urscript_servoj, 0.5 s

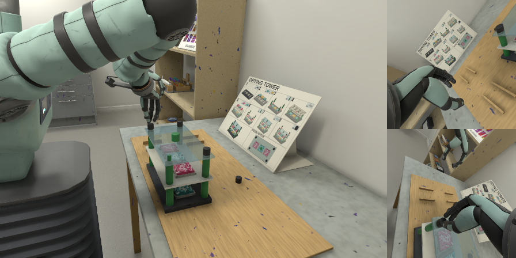R joints 117 49 -97 131 76 -59 96, 379 13 192, -1 0 -100, 73 68 0, 6, tips 13 29 105, 21 47 106, 5 49 105. L joints 88 92 -75 137 86 -71 84, 438 235 211, 1 0 -100, -98 19 -1, 37, tips 12 -14 104, 20 -64 105, 5 -64 105. Torso joints 230. Base. Camera 228 -714 450, 35 86 -37, 93 -37 3
servoj([2.0376, 0.8591, -1.6982, 2.2946, 1.3300, -1.0340, 1.6784]) # right
rq_move(235) # right
set_thumb([0.013, 0.029, 0.105]) # right
set_index([0.021, 0.047, 0.106]) # right
set_middle([0.005, 0.049, 0.105]) # right
servoj([1.5286, 1.6125, -1.3019, 2.3864, 1.4943, -1.2371, 1.4688]) # left
rq_move(139) # left
set_thumb([0.012, -0.014, 0.104]) # left
set_index([0.020, -0.064, 0.105]) # left
set_middle([0.005, -0.064, 0.105]) # left
set_torso([0.230])
set_base([0.000, 0.000, 0.0000])

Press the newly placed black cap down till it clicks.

servoj([2.0044, 0.8381, -1.7087, 2.2903, 1.2776, -1.0482, 1.7061]) # right
rq_move(255) # right
set_thumb([0.013, 0.038, 0.103]) # right
set_index([0.020, 0.040, 0.105]) # right
set_middle([0.005, 0.043, 0.104]) # right
servoj([1.5279, 1.6094, -1.3025, 2.3804, 1.4949, -1.2354, 1.4647]) # left
rq_move(138) # left
set_index([0.020, -0.063, 0.105]) # left
set_base([0.000, 0.000, 0.0002])
